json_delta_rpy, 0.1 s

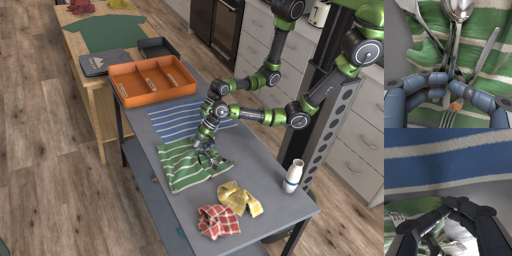R 508 -97 25, 0 34 -94, -100 8 3, 0, tips 0 -3 142, 12 3 144, -12 5 144. L 592 -2 13, 0 0 -100, 100 9 0, 1, tips 0 9 129, 12 -8 129, -12 -9 131. Base. Camera 1150 924 1083, -35 -67 -65, -90 42 5

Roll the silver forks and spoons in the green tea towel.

{"left": {"grip": 0.14, "thumb": {"thumb_x": 0.0, "thumb_y": 5.1, "thumb_z": 0.9}, "index": {"index_x": 0.0, "index_y": -3.0, "index_z": 1.0}, "middle": {"middle_x": 0.0, "middle_y": -4.0, "middle_z": 1.0}}}
